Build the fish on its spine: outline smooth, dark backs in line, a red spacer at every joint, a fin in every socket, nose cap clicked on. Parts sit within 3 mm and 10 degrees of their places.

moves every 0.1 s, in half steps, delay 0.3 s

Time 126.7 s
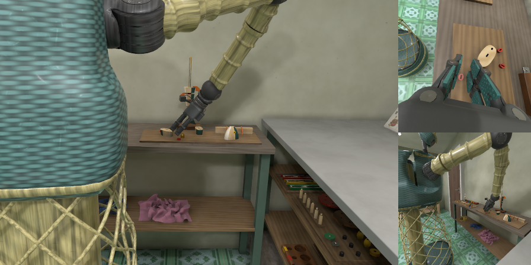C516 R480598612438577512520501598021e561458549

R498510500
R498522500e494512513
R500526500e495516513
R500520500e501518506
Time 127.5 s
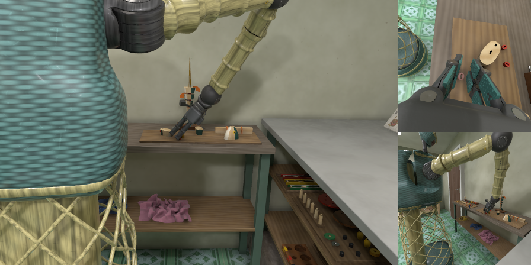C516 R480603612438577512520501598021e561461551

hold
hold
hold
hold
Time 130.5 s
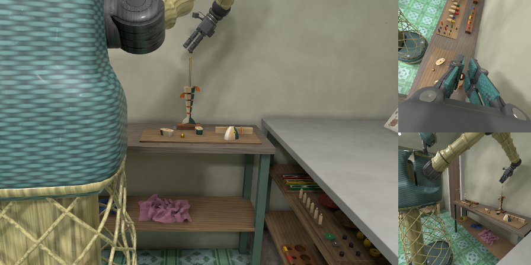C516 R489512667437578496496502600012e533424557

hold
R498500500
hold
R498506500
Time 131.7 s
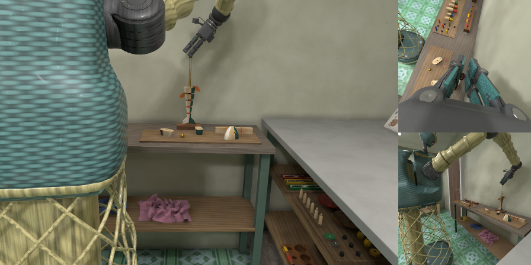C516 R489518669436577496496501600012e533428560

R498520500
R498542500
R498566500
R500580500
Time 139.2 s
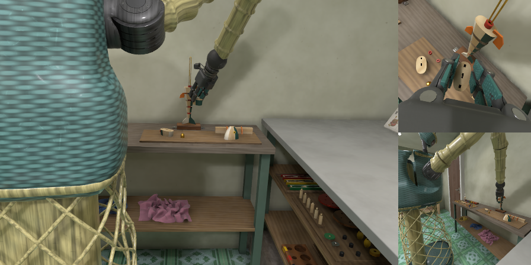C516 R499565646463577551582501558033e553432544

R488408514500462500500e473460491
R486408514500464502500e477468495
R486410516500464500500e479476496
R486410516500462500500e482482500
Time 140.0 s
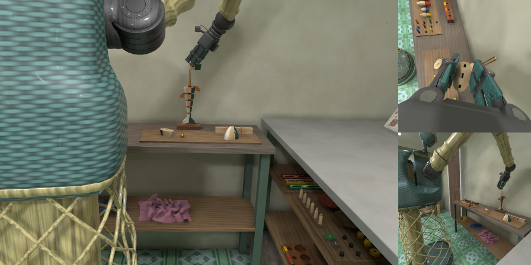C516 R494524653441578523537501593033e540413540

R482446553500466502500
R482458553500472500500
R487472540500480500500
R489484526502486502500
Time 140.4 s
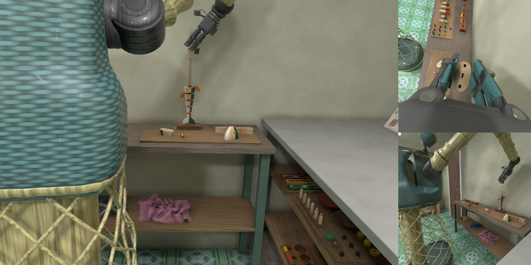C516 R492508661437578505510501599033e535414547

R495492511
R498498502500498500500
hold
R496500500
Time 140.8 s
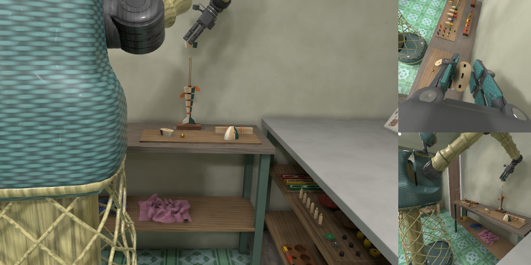C516 R489503669437577496496501600033e529419557

hold
hold
R500512500
R498526500
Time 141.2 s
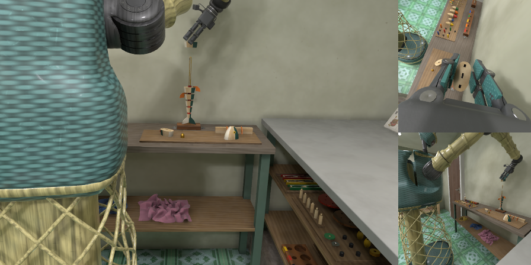C516 R489503669437578496495501600033e529420558

R498536500500498498500
R498538498
R498532498
R500526498
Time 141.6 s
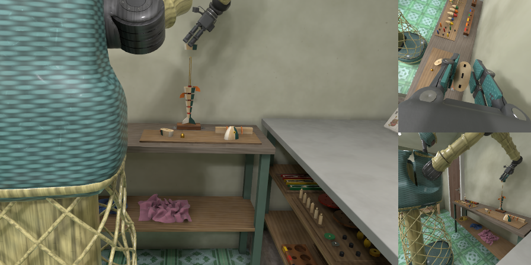C516 R489507669437578496495501600033e529421558

R500520500
R498516500e497504504
Re494500503
hold
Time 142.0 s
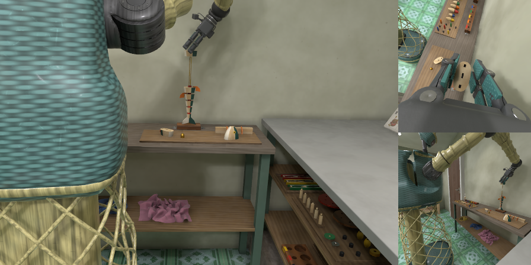C516 R489514669438578495494501600033e529424560

hold
hold
R500518500
R500542500
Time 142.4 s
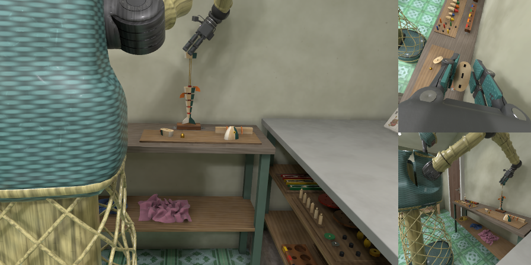C516 R489515669438578495494501600033e529424561

R498564500
R500578500
R500584500
R500584500
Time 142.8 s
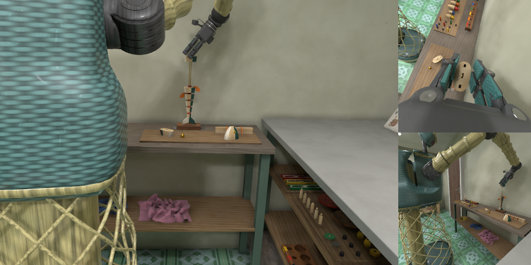C516 R489521669438578495494501600033e529426562

R500574498
R498560498e498528518
R498542500e496518515
R498526500500500500513
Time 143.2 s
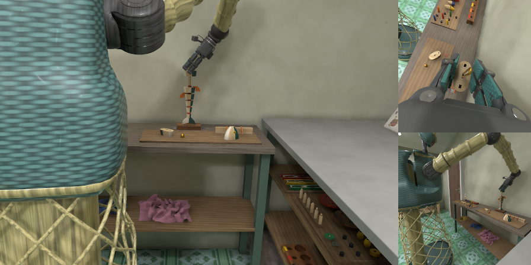C516 R489540669438578495494501600033e531435567

R498512498
hold
hold
hold
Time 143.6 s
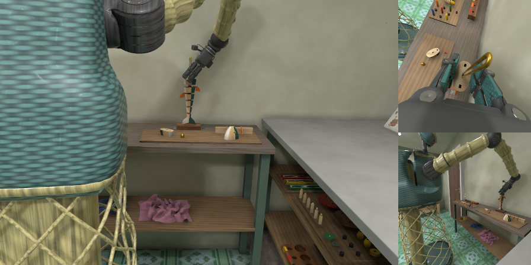C516 R489548669437578495494502600037e530440570

hold
hold
R520492502
R543486503
R563482500500504500500
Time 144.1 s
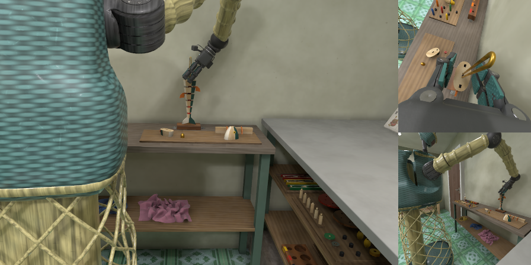C516 R489548669437578495494502600046e531440570

R572486499500508500497
R565502490500518502500
R550518484500528502495
R536530478500534502500
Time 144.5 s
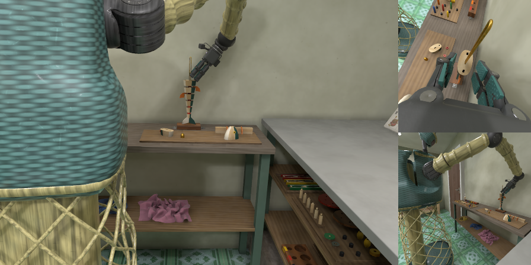C516 R500546669437578496496502600046e534441568

R525534475502536500500
R521534475502536500500e532488462
R523534475500536502495e530492464
R523536475500536502500
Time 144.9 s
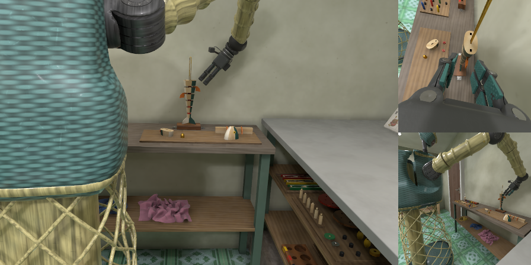C516 R510551666437577510518502598040e543441560

R523536475502536502497
R525536475502536502500
R523534475500536502497
R523534475500536500500
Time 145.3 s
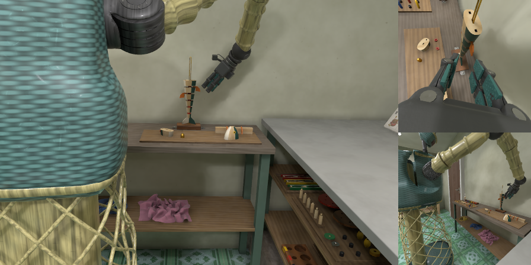C516 R515559660441576528544501590033e550439552

R523534477502536500497
R523536475502536502500
R525536473502536502497
R525534475502536500500
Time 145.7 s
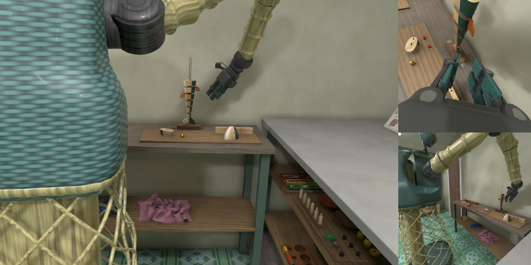C516 R521567655451575544568501574027e558441544

R523534477502536500497
R521536475502536502500
R523536475502534502497
R527536475502536500500
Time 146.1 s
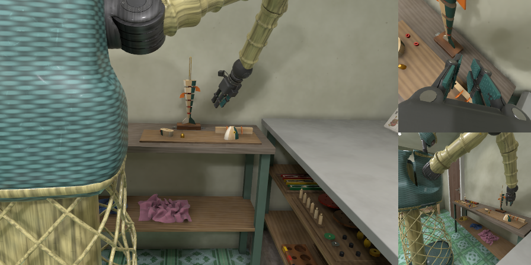C516 R527575650464574557585501552021e565445536

R525536475502536500500
R521534475502534500500e538562461
R521532477502532500497
R518524480502526500500
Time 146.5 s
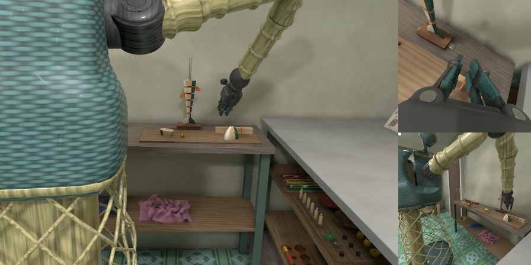C516 R532583644481573566596501527017e574455529

R510516487502518502500
R503506494
R500502498500502500500
hold
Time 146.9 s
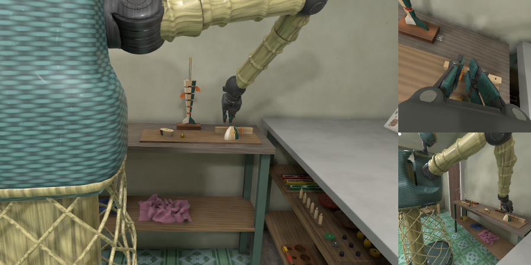C516 R537590640495572569600501506014e580467521

R498498500
R500500500
R500512498
R498526498
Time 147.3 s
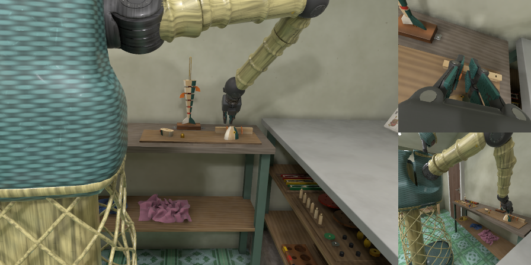C516 R537591639497572569600502503014e581469520

R498536498500502500500
R500540500
R500532500
R498522498
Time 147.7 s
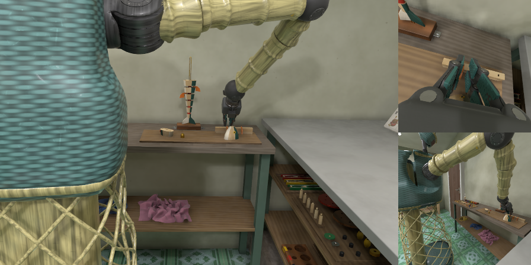C516 R537595639497572569600502503014e581471521

R498510498
hold
hold
R498498498500500500486
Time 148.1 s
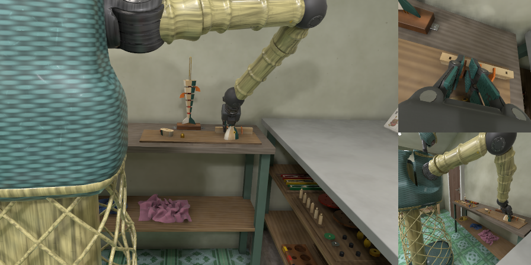C516 R537601639497572569600502502014e581476523

hold
hold
hold
hold
hold
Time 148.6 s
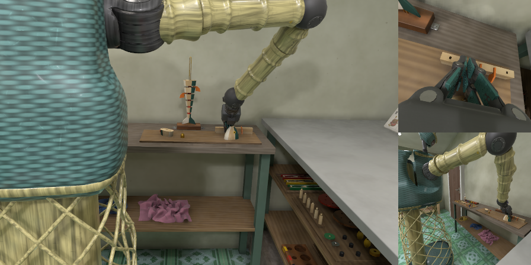C516 R537601639497572569600502502003e581477523

R500480500
R500460500e501474490
R498446500e500464486
R496440502500496498500e498456486
R487442510498486498500
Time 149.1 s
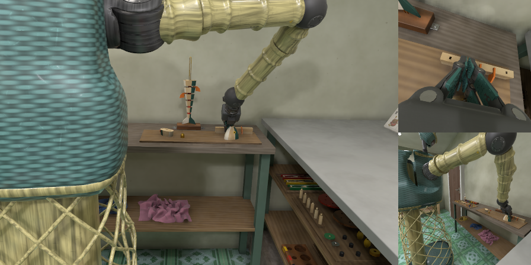C516 R537600639497572569600502503003e581476523

R478444519498474500500
R475448523500468500500
R473452523500464498500
R472454522498462498500
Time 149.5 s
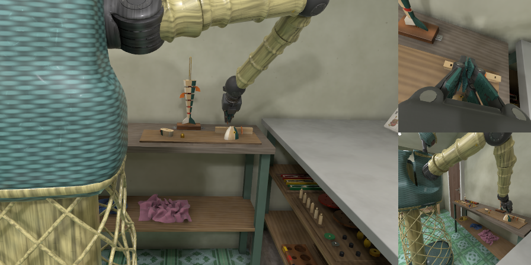C516 R536588640494572569600501507003e580466521

R473454523498462500500
R471454524498464500500
R472454522498464500500
R473454523500462500500
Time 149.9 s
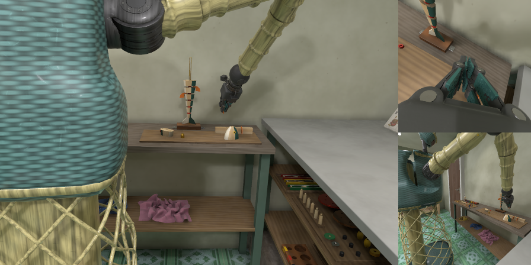C516 R531577645476573565594501533003e573450527

R472456522500462500500
R472454522500464498500e460470535
R473454523498464498500
R471452524498464500500
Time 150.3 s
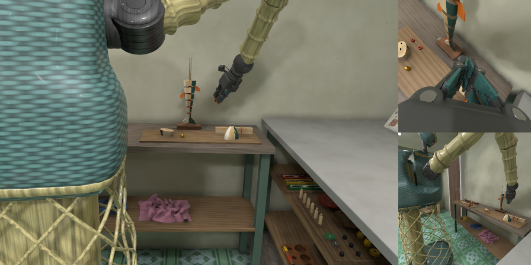C516 R525567650459573555581501559003e564440535

R470454522500462500500
R474456521500462500500
R474456521500464500500
R471456524500464500500
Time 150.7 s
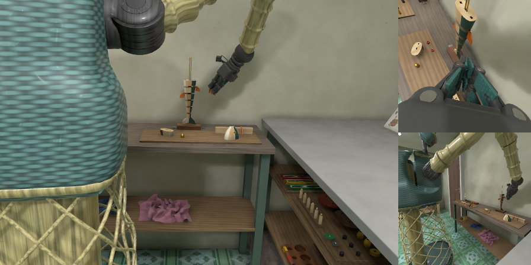C516 R519557655446574541562502579003e556435542

R469458524500464498500
R469460526500464498500
R467464528498464500500
R467468528498464500500
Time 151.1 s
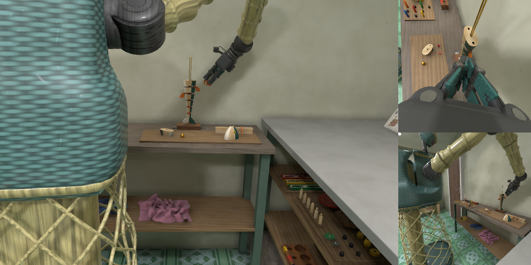C516 R514547660437574524537501593003e550434549

R467472526500466500500
R472478522500474500500
R482484514500484500500
R491492505
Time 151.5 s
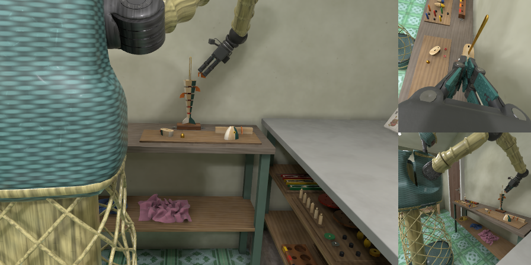C516 R507539666433574505510502599003e541436559

R498498500500498500500
hold
hold
hold
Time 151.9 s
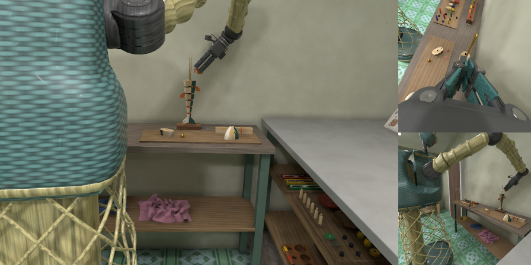C516 R503536670433575496496502600003e536439565

R498498498
R498506498
R496524500
R496536502e495516513
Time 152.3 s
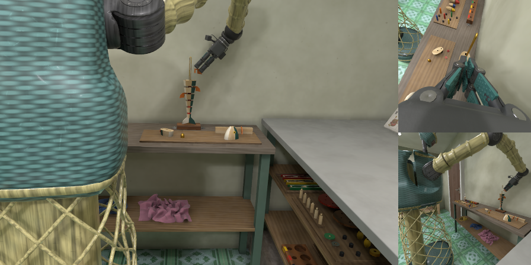C516 R503536670433574495495502600003e536439565

R496538502e495516513
R498532500502500500500e501516508
R498522498e500510504
R498512498
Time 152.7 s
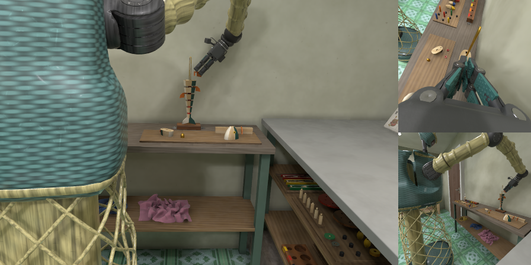C516 R503540670433575495496502600003e535441567

hold
hold
R498508498
R498516498
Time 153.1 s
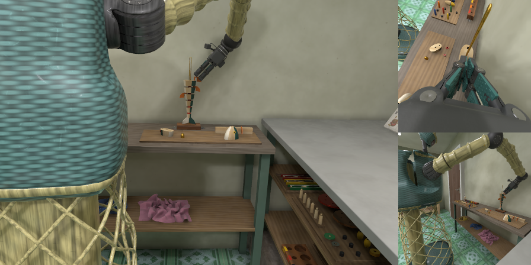C516 R503546670433574496496501600003e535444568

R498522498
R496522498
R496522498
R496522498
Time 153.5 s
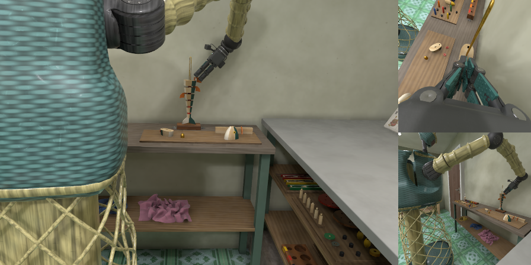C516 R503547670433574496496501600003e535444568

hold
hold
R496504498
R496498498498500498510
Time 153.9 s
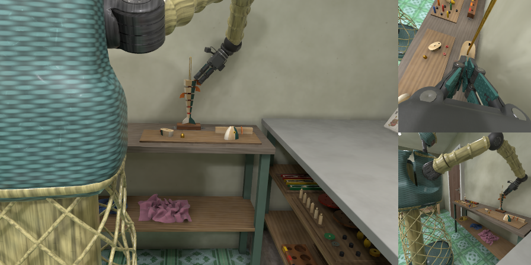C516 R503550670433574496495501600003e536446569

R496496498498500500508
R498498498500500500500
hold
hold
